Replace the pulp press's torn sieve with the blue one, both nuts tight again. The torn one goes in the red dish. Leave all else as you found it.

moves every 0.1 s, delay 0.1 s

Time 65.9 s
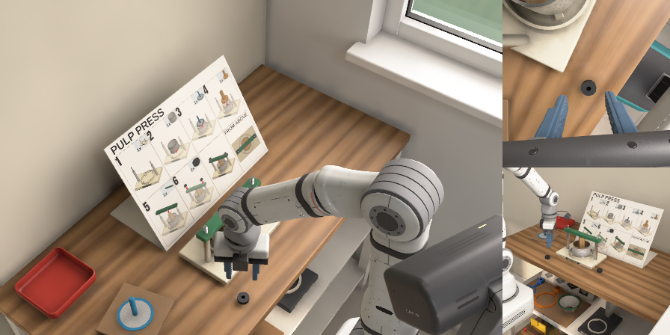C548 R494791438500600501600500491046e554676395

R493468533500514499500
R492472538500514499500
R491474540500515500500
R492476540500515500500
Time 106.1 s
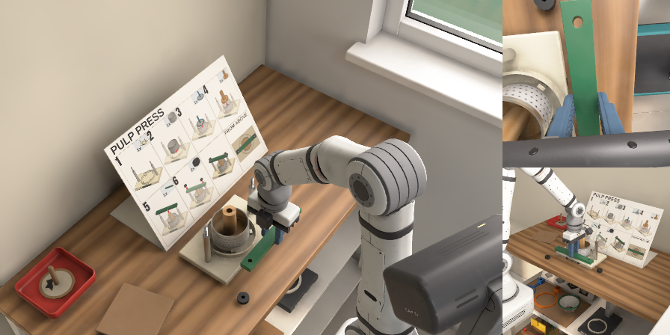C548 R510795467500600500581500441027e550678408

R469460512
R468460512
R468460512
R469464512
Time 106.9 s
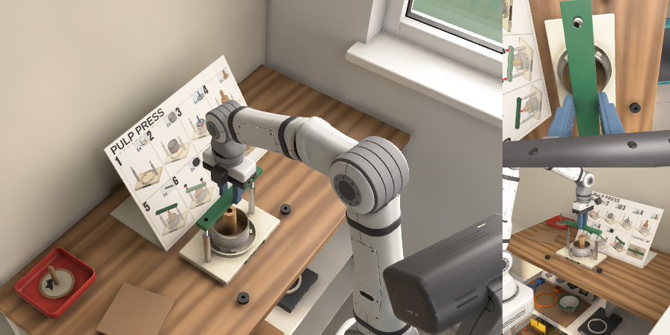C548 R487772476500600500581500441027e544679410

hold
hold
R500500500
R500503499
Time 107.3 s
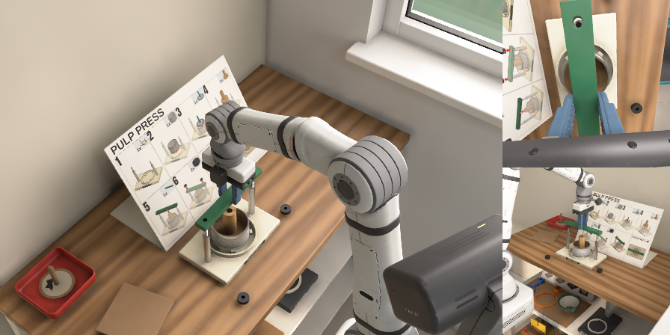C548 R487773476500600500581500441027e544679411

R500509499
R500515500
R500520500
R500519500
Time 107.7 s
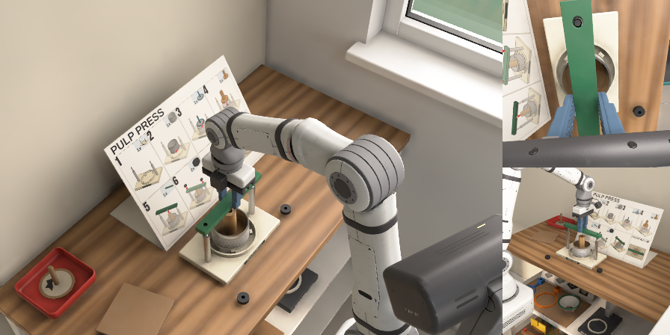C548 R487778476500600500581500441027e543680412

R500515500
R500509500
hold
hold
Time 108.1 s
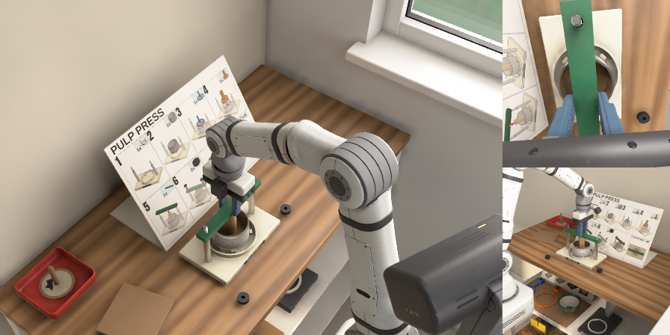C548 R487783476500600500581500441027e541681414

R500502500500499500515
hold
R500502500500500500500
R500501500
hold
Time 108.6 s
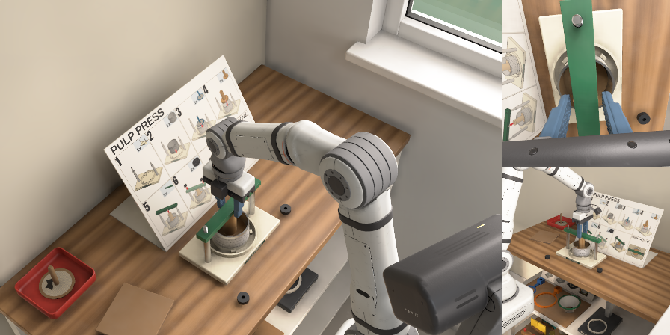C548 R487784476500600500581500441038e541681414

hold
R500492500500499500500
R500478499500498500500
R502472489500494500500
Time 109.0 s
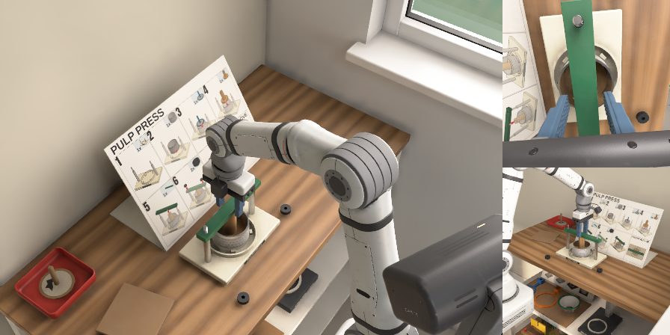C548 R487781476500600500581500442042e541680414

R506477472500488500500
R509488458500484500500
R511499451500483500500
R511509449500482500500
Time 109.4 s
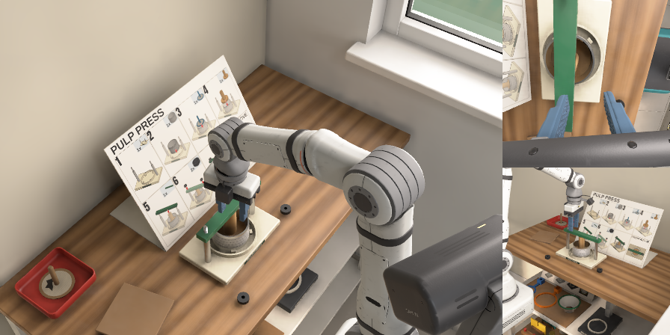C548 R489773465500600500589500455042e548677404

R510514449499482500500
R510522454499483500500
R509532461499483500500
R506541470499484500500
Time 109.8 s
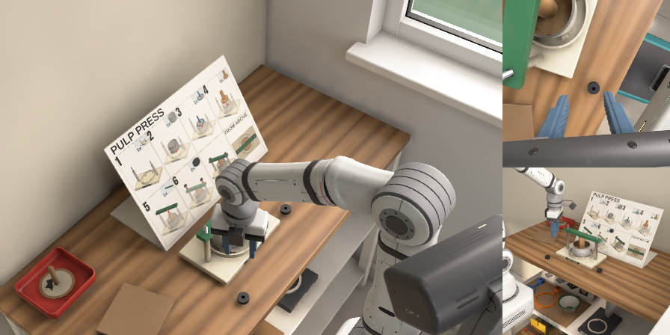C548 R494782441500600500599500484042e557675393

R504548481500487500500
R502546490500490500500
R501537496499493500500
R500523499500496500500
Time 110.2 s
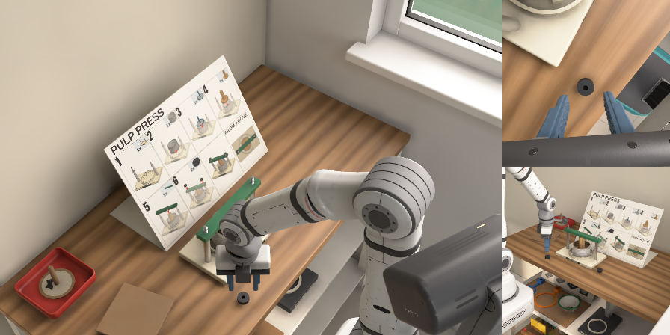C548 R495801434500600500600500502042e551676397

R500510500
hold
hold
hold
hold
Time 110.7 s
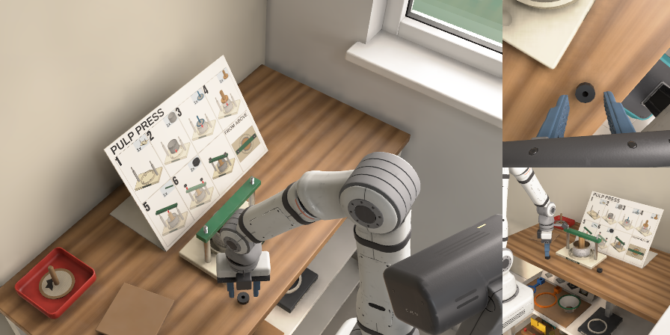C548 R495805434500600500600500505042e546677400

R500507501
R499515501
R499517501
R500514500
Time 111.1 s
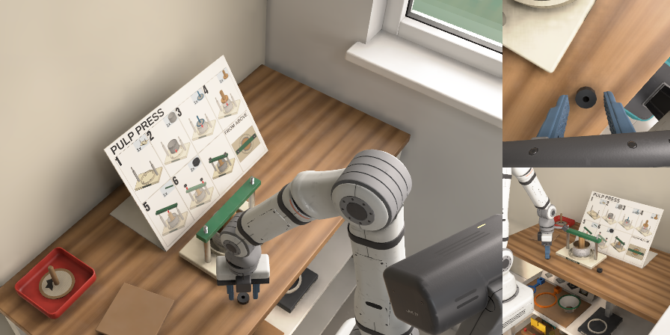C548 R495810434500600500600500504042e544678401

R501508499
R500503500
hold
R500500500499500500475
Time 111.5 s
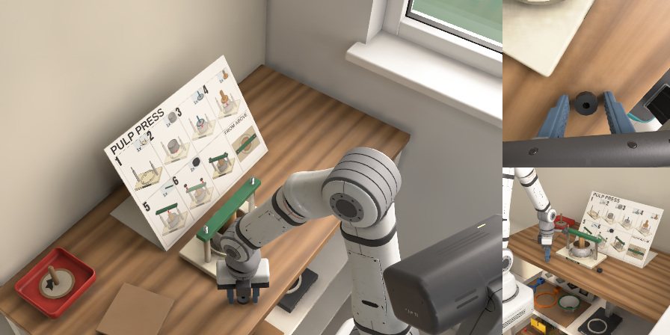C548 R495813434500600501600500504042e540679404

hold
R500500500500500500500
hold
hold
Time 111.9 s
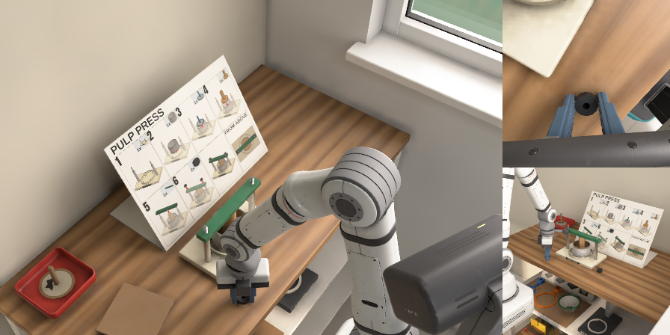C548 R495813434500600500600500504027e540679404

hold
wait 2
R500486500500498500500
R499471502500496500500
R494459507500492500500
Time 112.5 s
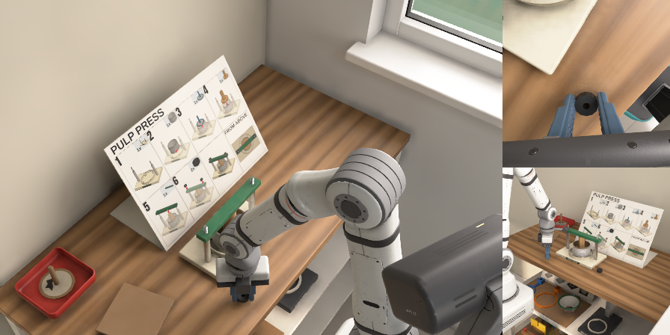C548 R495809434500600500600500507027e542678403

R488455514500487500500
R481456521500484500500
R477459525500483500500
R475462528500482500500
